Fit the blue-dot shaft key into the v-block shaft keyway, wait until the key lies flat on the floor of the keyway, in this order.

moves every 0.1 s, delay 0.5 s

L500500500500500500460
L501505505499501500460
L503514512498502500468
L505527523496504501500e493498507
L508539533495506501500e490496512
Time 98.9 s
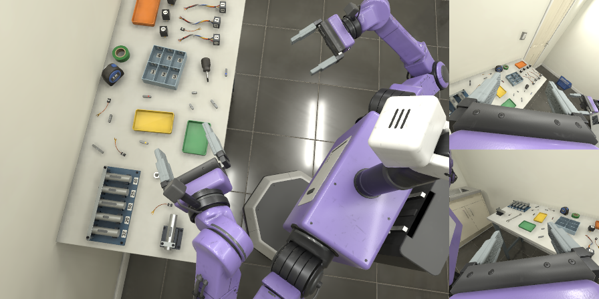C575 R550691369415527455450487586094e662725372 L478642295464532588587478543094e492674179

L509548541493508502500
L511552544493509502500
L511554545493509502500
L511554545493508502500
L511554545492508502500
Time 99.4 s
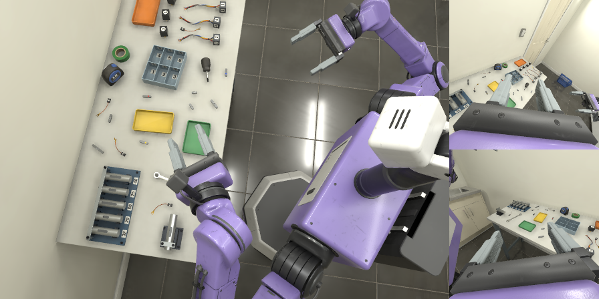C575 R550691369415527455450487586094e662725372 L479649301467535588589480541050e491673181

L511554545492509502500
L511554545492509501500
L510554544493509502500
L510554544493508502500
L510554544493508502500
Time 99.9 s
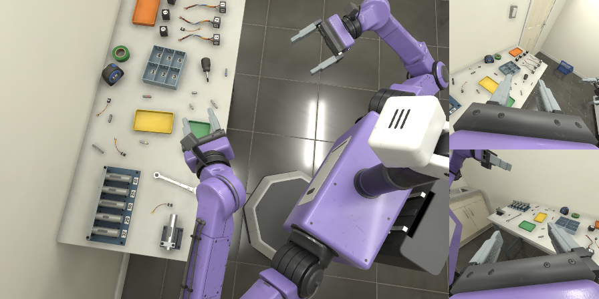C575 R550691369415527455450487586094e662725372 L483671320477544587594487532050e484667191

L510553544493508502500
L510553545493509502500
L510554544493509502500
L510554544493509502500
L510553544493508502500
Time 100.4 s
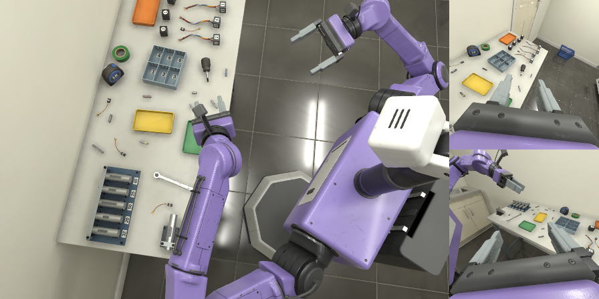C575 R550691369415527455450487586094e662725372 L488694338486553584598492521050e477662210

L510553544493508502500
L510553544493508502500
L510553544493508502500
L508550542493508502500
L507545538494507502500
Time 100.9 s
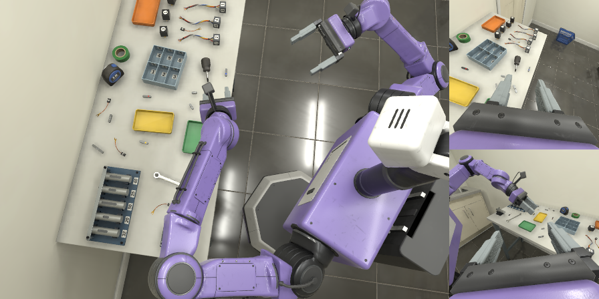C575 R550691369415527455450487586094e662725372 L492717357496561579600496508050e473664235

L506536530495506502500
L504525522497504501500
L502514513498502501500
L500506506
hold
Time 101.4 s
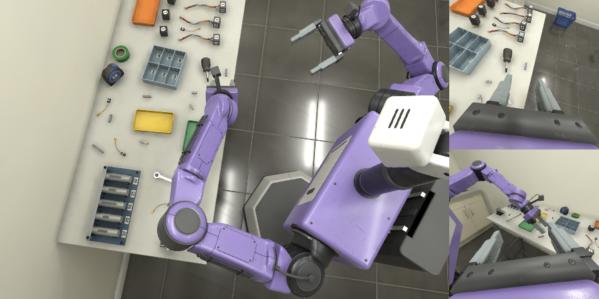C575 R550691369415527455450487586094e662725372 L496738375503570572600499497050e476673258

hold
hold
hold
hold
L499500500
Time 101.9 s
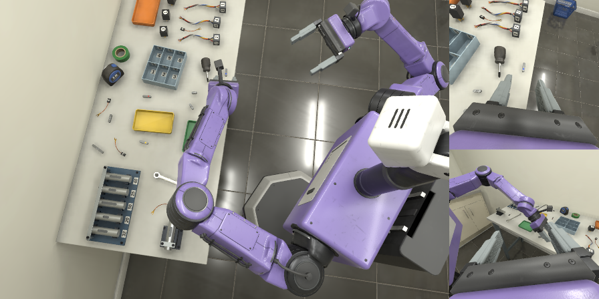C575 R550691369415527455450487586094e662725372 L498745381505572569600500493050e478677266

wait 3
L500503507500500500478
L501508516500501500500
L502514527
L503517535
L503518538
L503517536501501500500
L502514528
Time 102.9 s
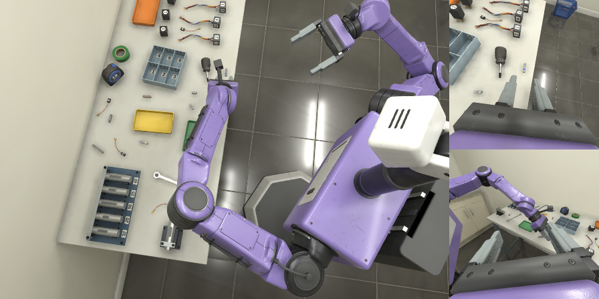C575 R550691369415527455450487586094e662725372 L497746383505572569600500493028e479678267

L501510519
L500505510
hold
L500500501500500500500
hold
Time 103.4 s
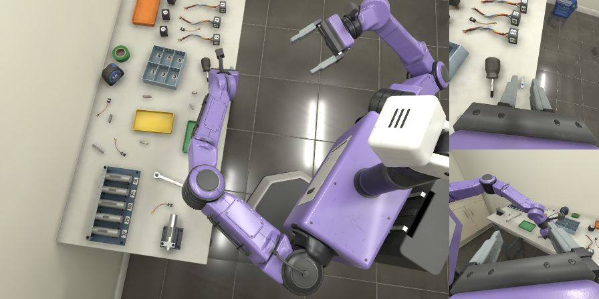C575 R550691369415527455450487586094e662725372 L498753397506572569600500492028e486689279

hold
hold
L500507501500498500494
L500513501500496500500
L500515500
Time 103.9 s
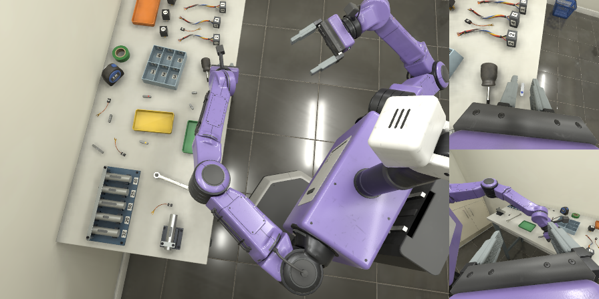C575 R550691369415527455450487586094e662725372 L498755400506572569600500492028e488691281

L500511500
L500507500
L500505500
L500505499
L500504500
hold
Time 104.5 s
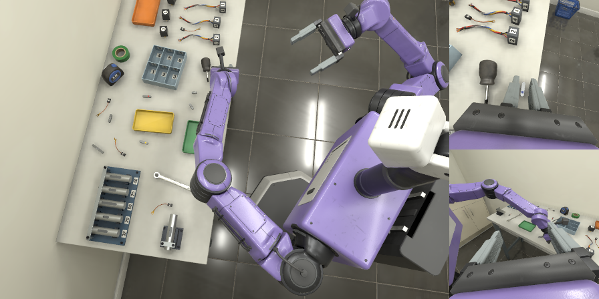C575 R550691369415527455450487586094e662725372 L498758400504572569600500495022e489692282

L499502500
hold
hold
L499499500
L499497500500499500496
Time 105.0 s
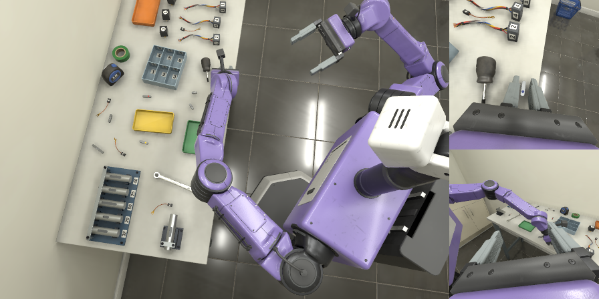C575 R550691369415527455450487586094e662725372 L498760400504572570600500495022e489693283

hold
L500497500
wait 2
L501500500500500500496
hold
L500500499500500500486
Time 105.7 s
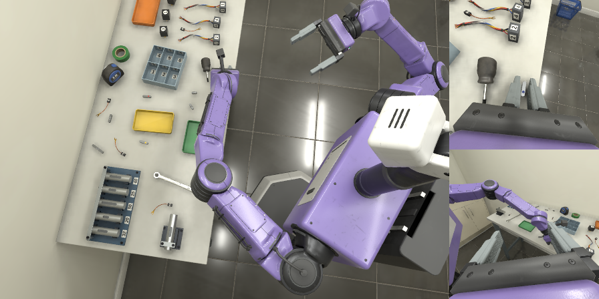C575 R550691369415527455450487586094e662725372 L498760400503572570600500496018e489693283

hold
hold
hold
hold
hold
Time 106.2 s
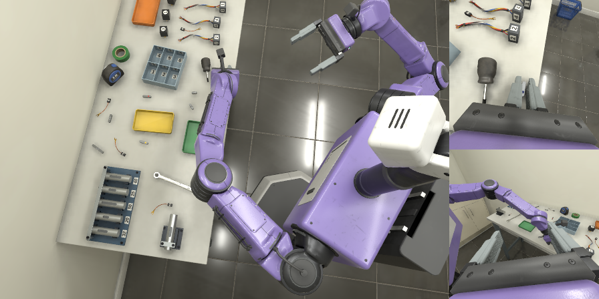C575 R550691369415527455450487586094e662725372 L498759400503572570600500496006e489693283

hold
L500488499
L499475497
L497456492
L496445485500501500500e488462483
L492443472e482457470
L489451459e477460459
L484466446
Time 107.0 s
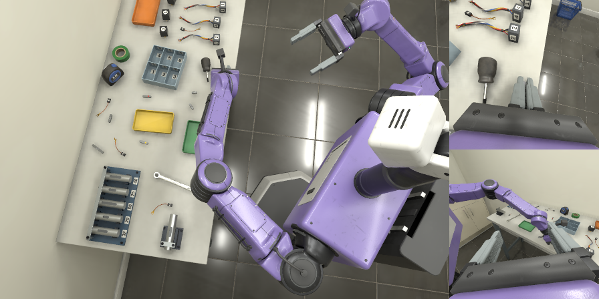C575 R550691369415527455450487586094e662725372 L498758400503572570600500496007e488691282

L482480438499502500500
L481492433
L481497431499502500500
L481500431
L480501431499502499500
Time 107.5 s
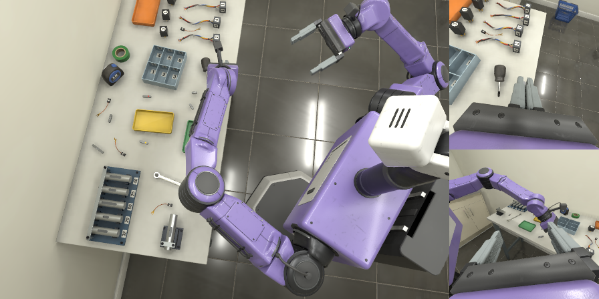C575 R550691369415526455450487586094e662725372 L495737390503571570600500495007e481675269

L481501431
L481501431
L481501431500502500500
L481501431
L481501431
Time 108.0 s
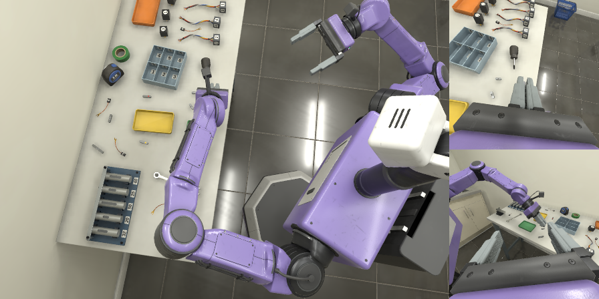C575 R550691369415526455450487586094e662725372 L487734362504572570600501494007e472670242

L480501431499502500500
L480501431
L481501431
L481501432499502499500
L481501432
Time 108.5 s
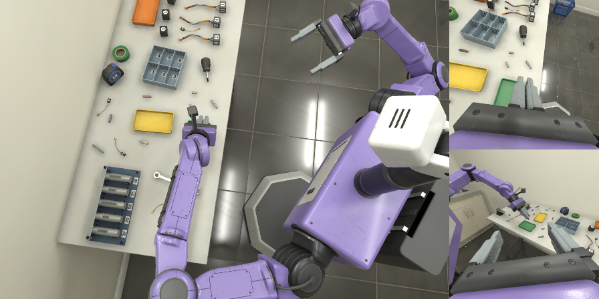C575 R550691369415526455450487586094e662725372 L479733334506571570600501492007e472674211

L481501431
L481501431500502500500
L481501431
L481501431
L480502431499502499500
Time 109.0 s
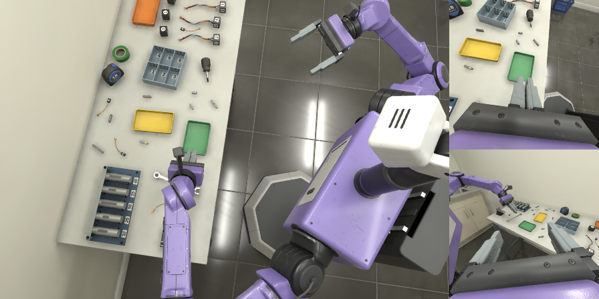C575 R550691369415526455450487586094e662725372 L471734305507572569599500490007e486686183

L480503431
L480505432
L481509433499501500500
L482513438499501500500
L485515445
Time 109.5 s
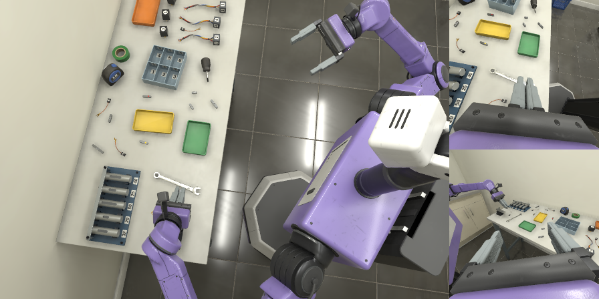C575 R550691369415527455450487586094e662725372 L463733276508571570599501488007e506702167

L488513458
L492511471
hold
L498503493
hold
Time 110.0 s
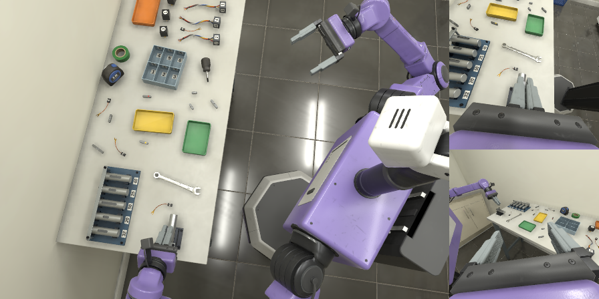C575 R550691369415527455450487586094e662725372 L455736249509571569599500486007e518708163

hold
hold
L502502508498500500500
L504504517497501500500
L506507527495501501500
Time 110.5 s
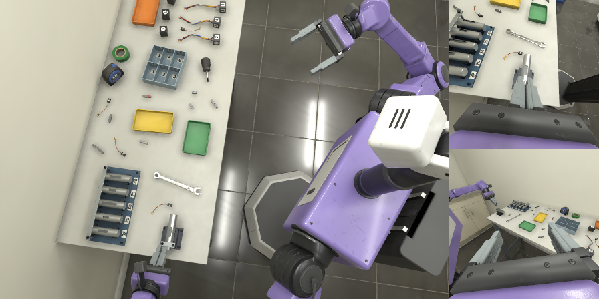C575 R550691369415527455450487586094e662725372 L452740240510572569599500486007e521709163

L507509532494500501500
L507510530494500501500
L506510524494500501500
L504510516496500501500
L503511510497500501500
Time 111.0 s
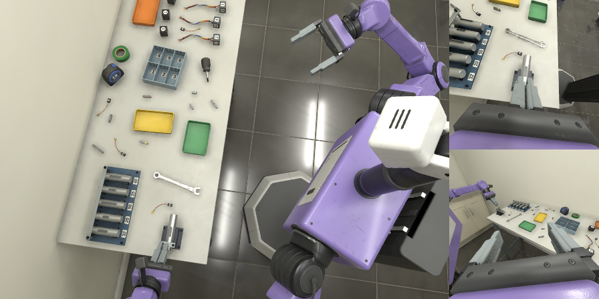C575 R550691369415527455450487586094e662725372 L453741244510574566599500485007e518708163

L501508506
hold
hold
hold
hold
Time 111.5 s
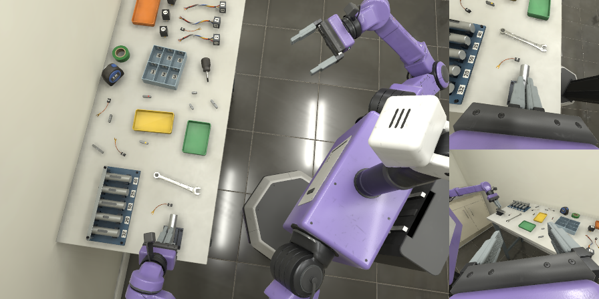C575 R550691369415527455450487586094e662725372 L455745254509579561599500485007e513706164

hold
L500501499
L500503500499499500500
L500504500
L501504500
L500503501
L500502501
L500501502502500500500
L500500501503500500500
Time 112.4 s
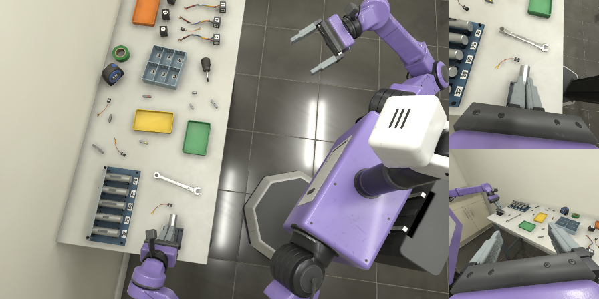C575 R550691369415527455450487586094e662725372 L455747254509580560599500486007e512705165

L500500501506500499500e504500498
L500501500507500499500
L500502499508500499500
L500501499508500499500
L500502499
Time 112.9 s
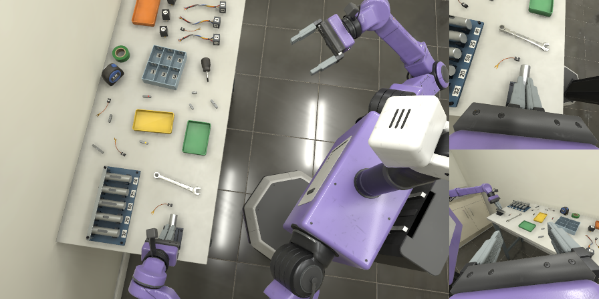C575 R550691369415527455450487586094e662725372 L455748255508579560599500486007e513706165

L500502499
hold
hold
L500499500497500500500
L500496500495500500500
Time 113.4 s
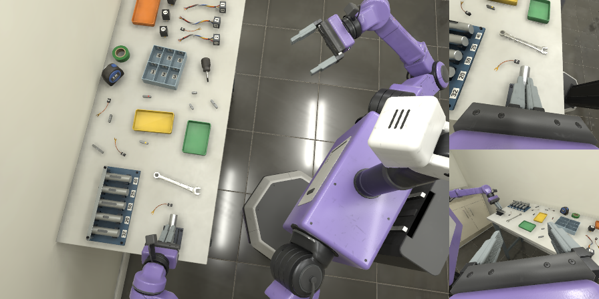C575 R550691369415527455450487586094e662725372 L455748254509572568599500486007e515707164

L500495500491500501500
L500495499489500502500
L500496499
L500498499495500501500
hold
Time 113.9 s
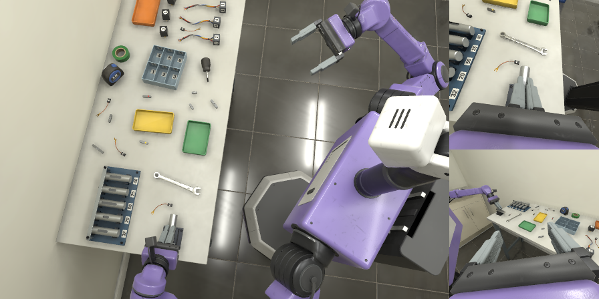C575 R550691369415527455450487586094e662725372 L455748254510573568599500486007e515707164

hold
hold
hold
hold
L501500501
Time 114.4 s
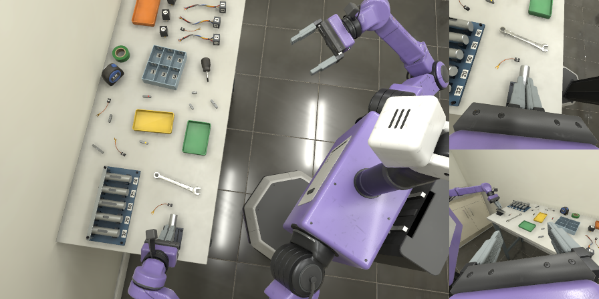C575 R550691369415527455450487586094e662725372 L455746254508580560599500486007e513704164

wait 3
L500502500
L500503500
L500504500
L500504500
L500503501
hold
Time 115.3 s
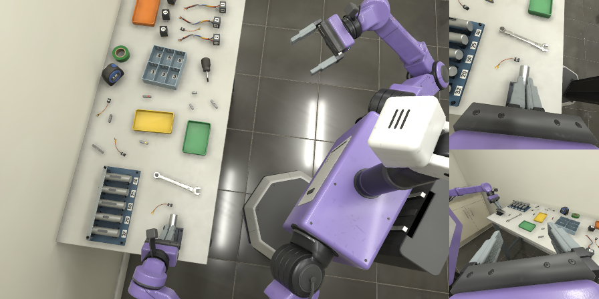C575 R550691369415527455450487586094e662725372 L456746254508580560599500486007e513704164

L500503502501500499500
L500503502503500499500
L500503502505500499500
L500503501507500499500
L500503500508500499500
